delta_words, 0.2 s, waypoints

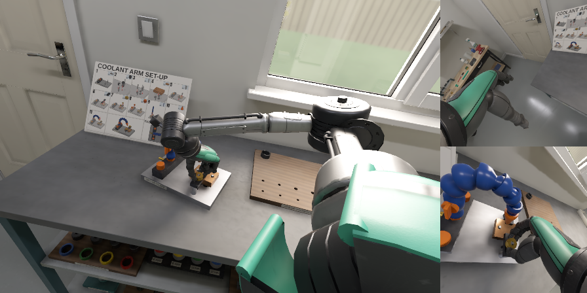R -7 405 463, 1 100 1, 69 -1 72, 18, tips 14 30 124, 25 62 125, 7 64 125, -10 40 63, -21 39 57. L -356 -3 224, 0 100 0, 80 0 -60, 96, tips 15 12 123, 21 -106 124, 4 -106 125, -13 -107 122, -28 -104 102. Base. Head -53 26. Camera 486, 8 53 84, 99 -15 0

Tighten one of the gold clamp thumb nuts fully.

R up 1 cw 13 close 15t503525490i497488496m499487495r500500498l500500498 L right 0 B500500500
